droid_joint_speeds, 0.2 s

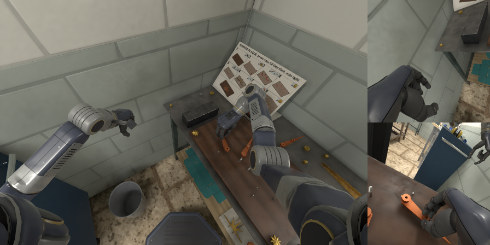R joints 12 50 -6 37 40 -113 -114, 505 -194 49, -14 4 -99, -39 91 10, 6, tips 16 35 124, 23 56 125, 6 56 125, -10 43 56, -22 41 51. L joints 71 53 -87 113 39 -73 28, 471 228 152, 0 1 -100, -99 16 0, 21, tips 15 -22 124, 15 -72 125, 7 -43 74, -10 -40 66, -21 -39 60. Torso joints 626. Base. Head 0 53. Camera 108 1 679, 60 0 -80, 0 -100 0

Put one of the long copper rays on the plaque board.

[0.00, 0.00, 0.00, -0.05, -0.01, 0.04, -0.03, 1.00, 0.000, 0.000, 0.000, 0.000, 0.000, 0.000, 0.000, 0.000, 0.000, 0.000, 0.000, 0.000, 0.000, 0.000, 0.000, 0.00, 0.00, 0.00, 0.00, 0.00, 0.00, 0.00, 0.78, 0.000, 0.000, 0.000, 0.000, 0.000, 0.000, 0.000, 0.000, 0.000, 0.000, 0.000, 0.000, 0.000, 0.000, 0.000, 0.000, 0.000, 0.000, 0.00, 0.00, 0.00]
